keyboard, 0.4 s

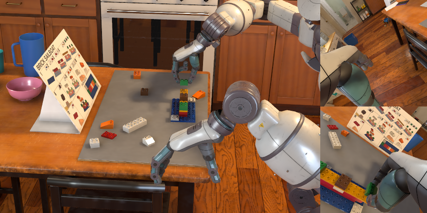R 107 856 1932, 0 100 0, -100 -1 6, 12, tips 22 36 153, 23 81 155, 9 55 79. L 75 739 1075, 0 100 0, 100 0 -6, 119, tips 21 13 152, 30 -130 154, 6 -130 154. Base. Camera 969, 0 45 89, 100 -1 0

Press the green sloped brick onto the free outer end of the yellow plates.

R> d1 f2 x12
